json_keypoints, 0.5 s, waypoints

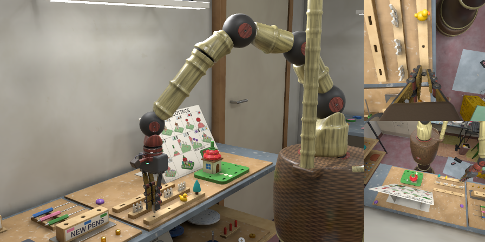R 307 574 72, 1 -1 -100, -98 -21 -1, 14. Base. Camera -771 1320 645, 76 -61 -21, -63 -78 -1
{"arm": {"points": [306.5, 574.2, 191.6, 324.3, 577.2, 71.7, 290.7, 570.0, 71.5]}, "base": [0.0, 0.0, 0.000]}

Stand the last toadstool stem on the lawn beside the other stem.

{"arm": {"points": [342.7, 398.5, 245.7, 358.5, 400.8, 125.8, 328.6, 394.4, 125.6]}, "base": [0.0, 0.1, 0.000]}
